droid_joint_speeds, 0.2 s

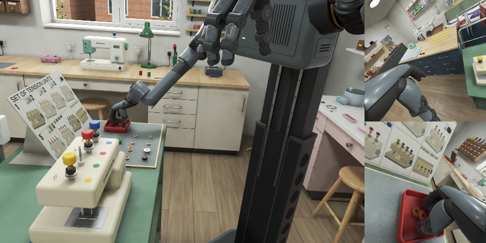R joints -24 49 -14 79 -3 -43 102, 305 -624 31, 1 -3 -100, 35 -94 3, 36, tips 17 20 124, 26 73 125, 6 73 125, -13 40 67. L joints 37 67 -12 127 61 -95 48, 548 258 542, 0 0 -100, -100 0 0, 96, tips 17 13 122, 29 -106 123, 6 -107 125, -18 -107 121. Torso joints 865. Camera 858 515 597, -59 -70 -40, -78 62 6

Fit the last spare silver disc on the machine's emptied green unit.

[-0.19, 0.15, 0.13, 0.36, 0.16, -0.17, -0.08, 0.62, 0.000, 0.000, 0.000, 0.000, 0.000, 0.000, 0.000, 0.000, 0.000, 0.000, 0.000, 0.000, -0.01, 0.00, 0.01, 0.01, 0.00, 0.00, 0.00, 0.00, 0.000, 0.000, 0.000, 0.000, 0.000, 0.000, 0.000, 0.000, 0.000, 0.000, 0.000, 0.000, 0.000]
